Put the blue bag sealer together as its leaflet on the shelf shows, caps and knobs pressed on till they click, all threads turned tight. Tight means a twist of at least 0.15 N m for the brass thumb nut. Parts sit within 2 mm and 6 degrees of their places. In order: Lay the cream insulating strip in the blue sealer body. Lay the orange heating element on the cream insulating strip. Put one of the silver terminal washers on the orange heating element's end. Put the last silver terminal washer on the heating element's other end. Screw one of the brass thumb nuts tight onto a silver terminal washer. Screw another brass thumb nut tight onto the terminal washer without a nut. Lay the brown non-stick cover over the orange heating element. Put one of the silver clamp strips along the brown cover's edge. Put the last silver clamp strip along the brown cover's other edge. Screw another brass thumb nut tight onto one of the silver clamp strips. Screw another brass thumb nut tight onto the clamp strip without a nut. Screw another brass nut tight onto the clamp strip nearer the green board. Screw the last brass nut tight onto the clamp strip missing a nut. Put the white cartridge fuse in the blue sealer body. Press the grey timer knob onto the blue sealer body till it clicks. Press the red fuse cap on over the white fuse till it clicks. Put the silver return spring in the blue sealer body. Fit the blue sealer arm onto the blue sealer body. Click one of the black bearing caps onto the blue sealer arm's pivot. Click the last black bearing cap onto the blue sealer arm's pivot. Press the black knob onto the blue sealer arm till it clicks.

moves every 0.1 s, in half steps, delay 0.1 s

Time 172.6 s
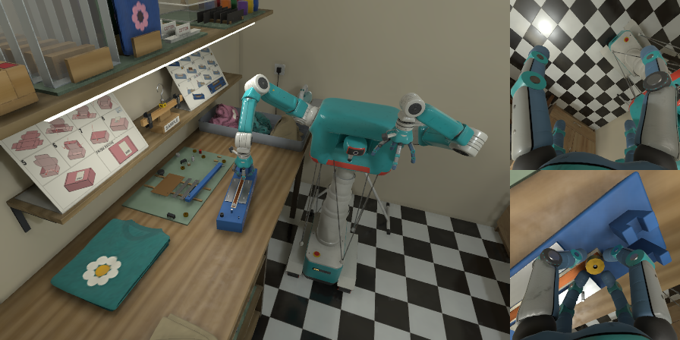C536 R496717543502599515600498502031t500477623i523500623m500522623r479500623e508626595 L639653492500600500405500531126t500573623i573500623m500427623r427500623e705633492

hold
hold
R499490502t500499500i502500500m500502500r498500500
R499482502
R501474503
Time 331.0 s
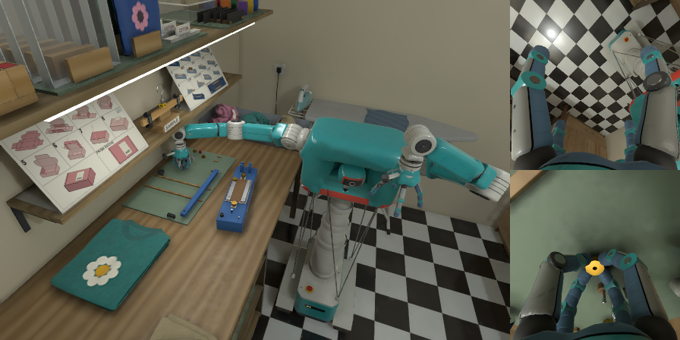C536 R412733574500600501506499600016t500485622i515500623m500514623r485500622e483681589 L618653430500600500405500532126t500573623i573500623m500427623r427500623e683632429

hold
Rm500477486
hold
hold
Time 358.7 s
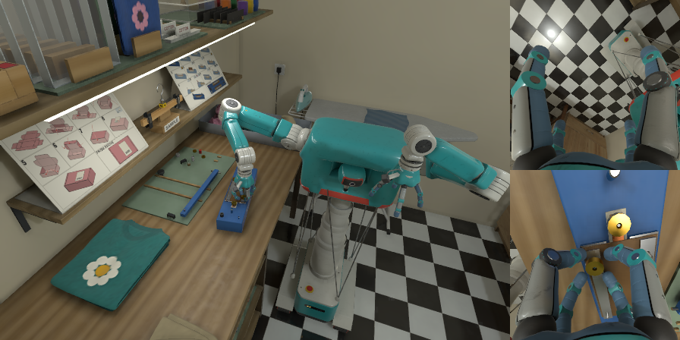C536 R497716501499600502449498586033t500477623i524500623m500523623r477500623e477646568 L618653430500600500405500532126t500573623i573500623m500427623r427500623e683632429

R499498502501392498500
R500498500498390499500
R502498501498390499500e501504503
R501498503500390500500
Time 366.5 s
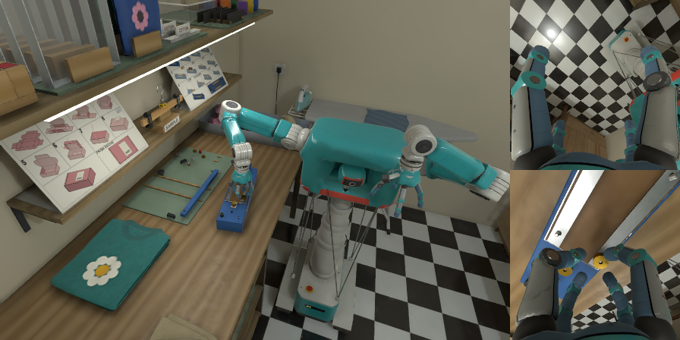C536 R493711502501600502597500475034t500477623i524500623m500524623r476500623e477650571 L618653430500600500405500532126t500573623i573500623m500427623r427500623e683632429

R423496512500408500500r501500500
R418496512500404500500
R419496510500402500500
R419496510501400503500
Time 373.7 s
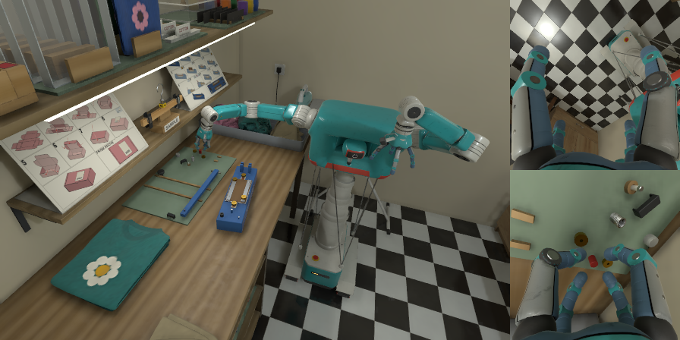C536 R434718605473596509425473561033t500477623i524500623m500523623r477500623e502678648 L635653485500600500405500532126t500573623i573500623m500427623r427500623e700633483

R506516497499500497500
R507528495496500491500
R506542497491500479500
R502548501489500471500
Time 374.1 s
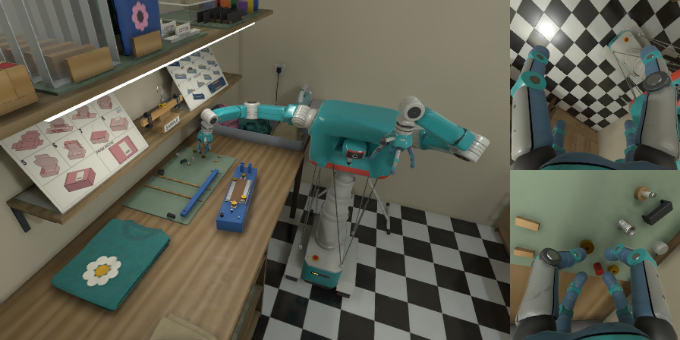C536 R436723604478597507424479561033t500477623i524500623m500523623r477500623e502680647 L635653485500600500405500532126t500573623i573500623m500427623r427500623e700633483

R499532502490500472500
R500514500492500477500
R500508500495500484500
R499510502
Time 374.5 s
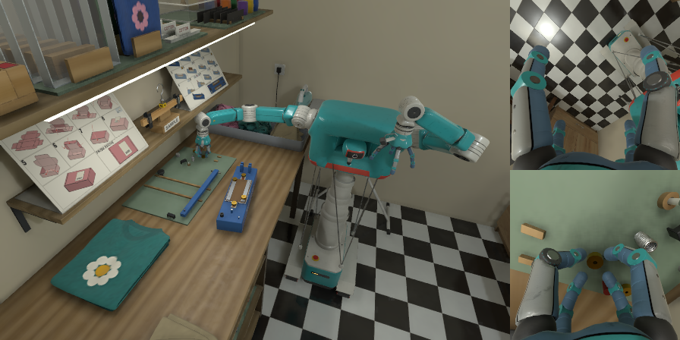C536 R436730604498600500422498562033t500477623i524500623m500523623r477500623e500681642 L635653485500600500405500532126t500573623i573500623m500427623r427500623e700633483

R501508503
R502502501
hold
hold
R498504504
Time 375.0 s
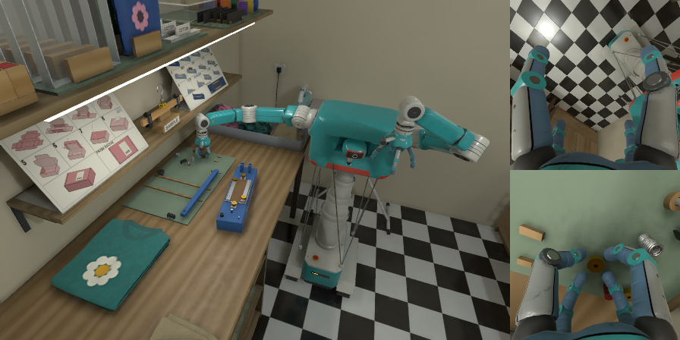C536 R436731604499600500422499562033t500477623i524500623m500523623r477500623e499682641 L635653485500600500405500532126t500573623i573500623m500427623r427500623e700633483

R498508504t500504500i497500500m500496500r504500500
R498506504t500505500i496500500m500495500r505500500
Ri496500500m500495500r505500500
Rt500505500i496500500m500494500r505500500
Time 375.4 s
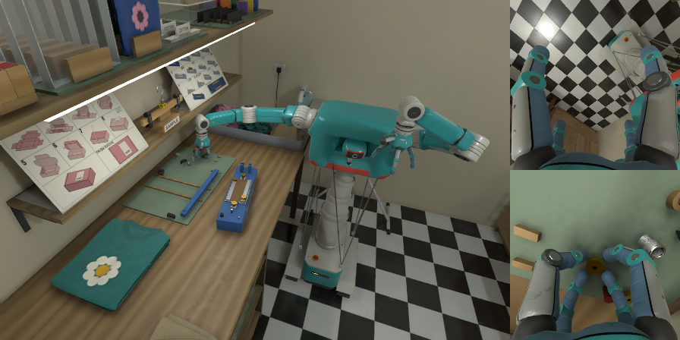C536 R436733604499600500421499562028t500480623i522500623m500521623r479500623e499682640 L635653485500600500405500532126t500573623i573500623m500427623r427500623e700633483

Rt500505500i496500500m500494500r505500500
Rt500505500i496500500m500494500r505500500
Rt500500499i495500500m500499499r505500500
Rt500499500i495500500m500499499r501500500
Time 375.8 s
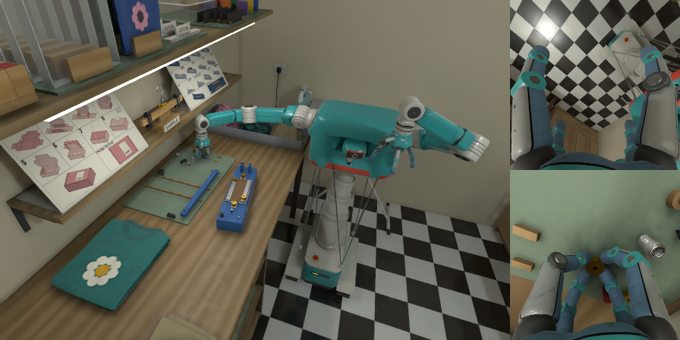C536 R436733604499600500422499562019t500484624i518500623m500516624r484500624e499682640 L635653485500600500405500532126t500573623i573500623m500427623r427500623e700633483

Rt500502500i499500500m500496499r502500499
Rt500509497i491500495m500487495r512500494
Rt500515493i483500490m500479489r520500489
Rt500513493
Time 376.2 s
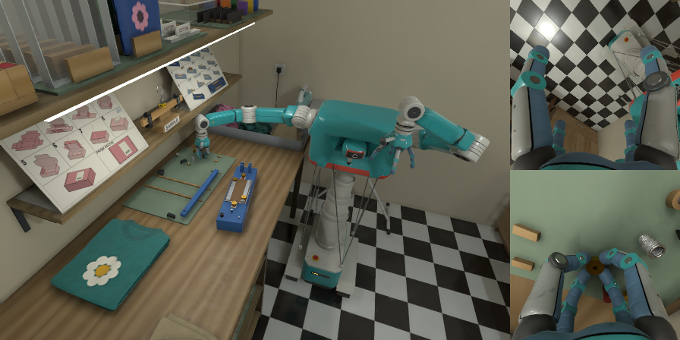C536 R436733604499600500422499562017t500484624i516500623m500515624r485500624e499682640 L635653485500600500405500532126t500573623i573500623m500427623r427500623e700633483

Rr518500490
R500498500498500499500
hold
hold
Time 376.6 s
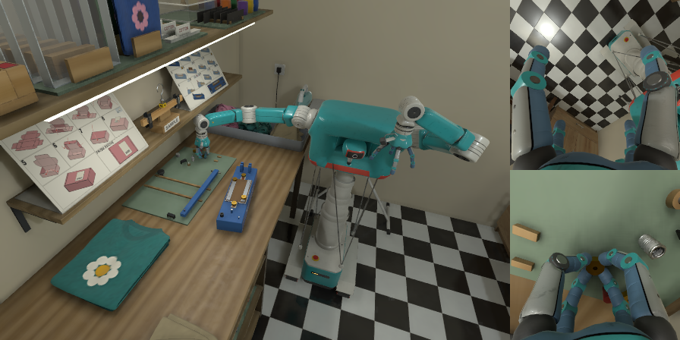C536 R436733604499600500422499562016t500485623i515500622m500515624r486500623e499683640 L635653485500600500405500532126t500573623i573500623m500427623r427500623e700633483

hold
R502490501
R502482501501500503500
R502478501505500512500
R504476500507500520500e513498526
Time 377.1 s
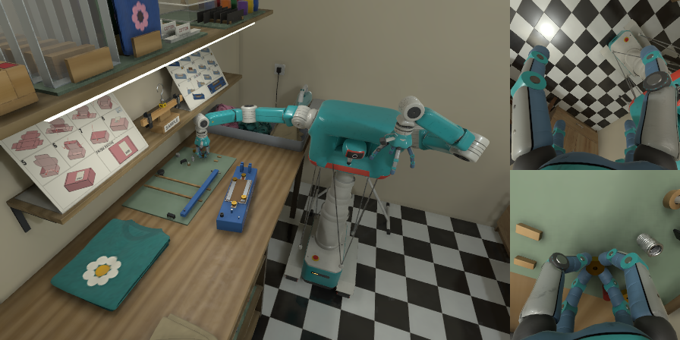C536 R436731604499600500422499562016t500485623i515500622m500515624r486500623e499682641 L635653485500600500405500532126t500573623i573500623m500427623r427500623e700633483

R506462497510500528500e518496533
R511446492509500530500e517488532
R526450469502500508500
R541462447495500481500i485500492
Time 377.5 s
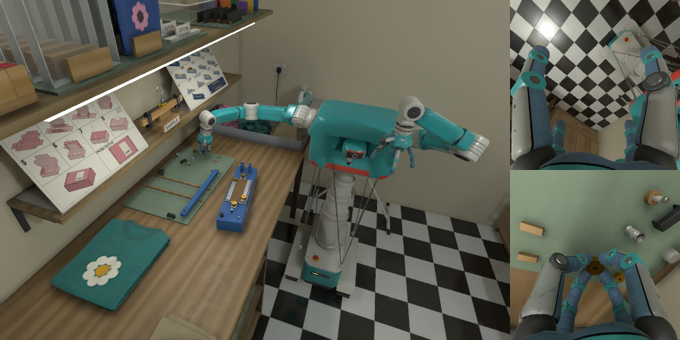C536 R437723603480598506423480561016t500485623i515500622m500515624r486500623e502680647 L635653485500600500405500532126t500573623i573500623m500427623r427500623e700633483

R541476443490500469500
R537484450490500472500e483484472
R530490462495500484500e490476485
R523492474e496482495
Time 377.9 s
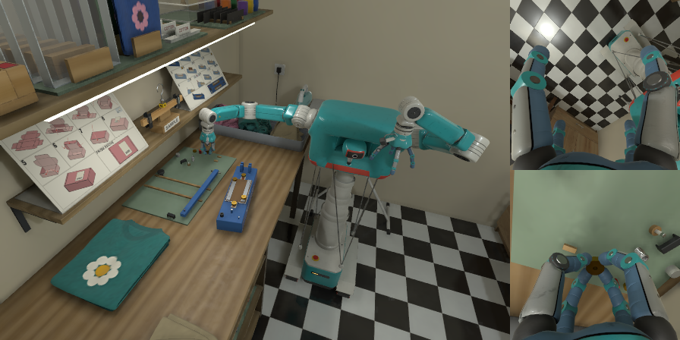C536 R446718592497600501421497562016t500485623i515500622m500515624r486500623e499677642 L635653484500600500405500532126t500573623i573500623m500427623r427500623e700633483

R512496486498500499500
hold
hold
Rm501480488
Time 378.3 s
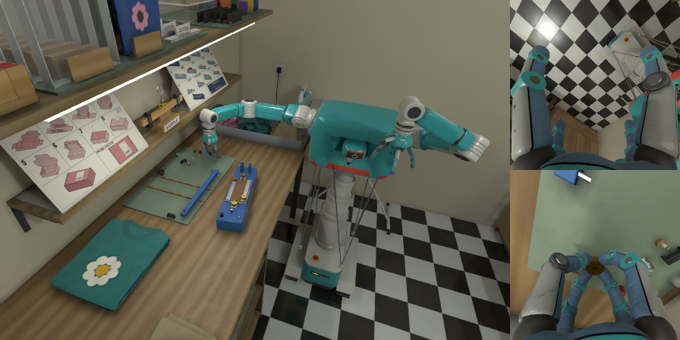C536 R449717588499600500421499562016t500485623i515500622m500515624r486500623e498674641 L635653485500600500405500532126t500573623i573500623m500427623r427500623e700633483

R503496499
R515490485
R529484468
R543476446t500513493i486501493m501480489
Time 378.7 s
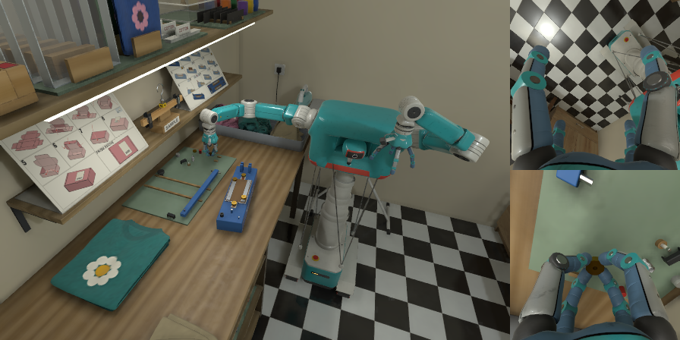C536 R450717587499600500421499562016t500485623i515500622m500514623r486500623e498674641 L635653485500600500405500532126t500573623i573500623m500427623r427500623e700633483

R556470432
R561468426
R562468425
R562468425498500499500
